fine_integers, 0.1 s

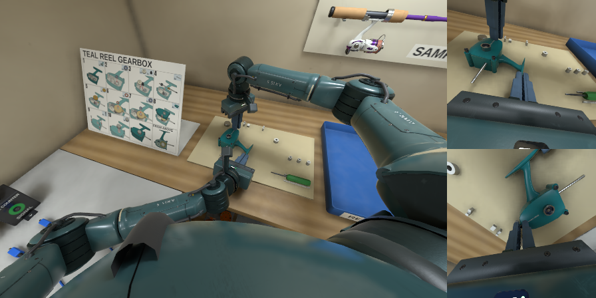R 545 -243 55, 0 0 -100, -29 96 0, 6. L 412 -216 29, 64 -69 -34, -74 -68 0, 2. Base. Head -20 49. Camera 103 -27 478, 62 -23 -75, -35 -94 0
54535,-24278,5473,-4637,31042,38,608,41236,-21585,2853,20615,-9050,14472,187,0,0,0,-3540,8484

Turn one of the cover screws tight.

54556,-24284,5478,-4507,31061,39,479,41231,-21597,2854,20610,-9077,14480,287,0,-13,-3,-3546,8481
